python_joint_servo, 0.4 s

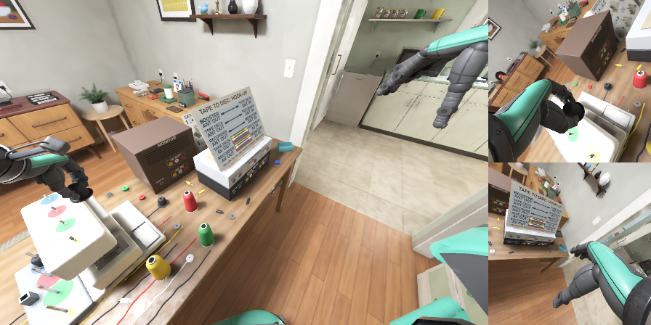R joints 75 124 -36 127 112 -69 15, 314 -403 546, 14 -1 -99, 99 0 14, 96, tips 15 -12 123, 21 106 124, 4 106 125, -13 107 122, -28 104 102. L joints 49 76 -41 120 57 -74 48, 480 314 327, 1 0 -100, -99 -12 -1, 26, tips 15 -25 124, 24 -66 125, 6 -67 125, -10 -42 56, -22 -41 51. Torso joints 330. Base. Head -15 38. Camera 104 -22 656, 73 -21 -65, -27 -96 1
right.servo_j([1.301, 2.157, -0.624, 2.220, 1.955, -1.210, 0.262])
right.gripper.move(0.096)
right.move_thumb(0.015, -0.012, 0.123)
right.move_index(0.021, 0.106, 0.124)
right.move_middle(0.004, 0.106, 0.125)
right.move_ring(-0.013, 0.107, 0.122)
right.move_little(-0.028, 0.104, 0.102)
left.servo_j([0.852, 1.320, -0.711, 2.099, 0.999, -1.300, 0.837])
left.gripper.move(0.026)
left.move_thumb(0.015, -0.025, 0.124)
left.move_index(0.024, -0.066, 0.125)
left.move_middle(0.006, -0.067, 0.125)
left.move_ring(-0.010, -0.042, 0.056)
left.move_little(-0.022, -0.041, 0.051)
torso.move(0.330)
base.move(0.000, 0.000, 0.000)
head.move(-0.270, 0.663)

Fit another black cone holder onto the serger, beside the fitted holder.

right.servo_j([1.304, 2.160, -0.635, 2.215, 1.955, -1.206, 0.253])
left.servo_j([0.855, 1.312, -0.712, 2.102, 0.994, -1.308, 0.841])
left.gripper.move(0.012)
left.move_thumb(0.015, -0.042, 0.120)
left.move_index(0.023, -0.058, 0.124)
left.move_middle(0.006, -0.057, 0.122)
left.move_ring(-0.010, -0.043, 0.055)
left.move_little(-0.021, -0.040, 0.052)
base.move(-0.041, 0.053, 0.119)
